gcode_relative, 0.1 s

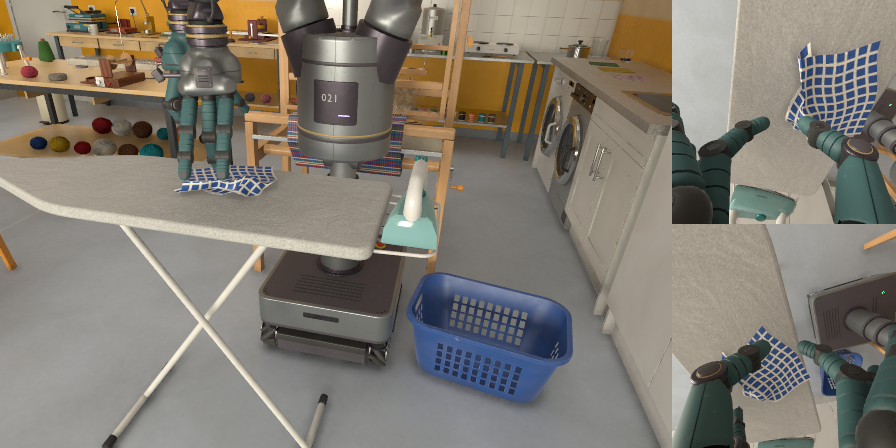R 518 -307 1002, 0 1 -100, -96 27 0, 46, tips 0 -38 232, 37 165 206, 0 36 235, -37 159 211. L 729 -137 996, -1 1 -100, -96 -27 0, 49, tips 0 39 232, 37 -165 206, 0 -37 235, -37 -164 206. Camera 1642 345 1340, -87 -19 -46, -23 97 3

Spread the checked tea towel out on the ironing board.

T1 G91 G1 X-2.6 Y-4.2 Z3.8 A0.1 B-0.1 C-2.3 S45.8
T2 G91 G1 X-6.7 Y-13.8 Z-6.2 A0.1 B0.0 C2.3 S50.0
